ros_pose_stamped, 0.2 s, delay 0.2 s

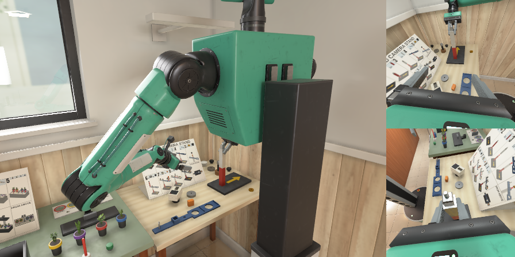R 565 -300 249, -8 75 -66, 99 11 0, 28. L 459 46 304, 33 -82 -46, -93 -20 -31, 110. Base. Camera -489 548 766, 82 -50 -26, -52 -85 -3
right_pose: {position: {x: 0.5646, y: -0.2996, z: 0.2494}, orientation: {x: -0.608, y: -0.678, z: -0.276, w: 0.306}}
right_gripper: {position: 0.0282}
left_pose: {position: {x: 0.4592, y: 0.0459, z: 0.3041}, orientation: {x: 0.614, y: -0.596, z: 0.474, w: 0.210}}
left_gripper: {position: 0.1100}
base: {forward: 0.0000, left: 0.0000, turn_left: 0.000}

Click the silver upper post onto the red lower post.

right_pose: {position: {x: 0.5646, y: -0.3005, z: 0.2506}, orientation: {x: -0.608, y: -0.678, z: -0.276, w: 0.306}}
right_gripper: {position: 0.0402}
left_pose: {position: {x: 0.4587, y: 0.0460, z: 0.3034}, orientation: {x: 0.614, y: -0.596, z: 0.474, w: 0.209}}
left_gripper: {position: 0.0700}
base: {forward: 0.0001, left: 0.0000, turn_left: 0.000}
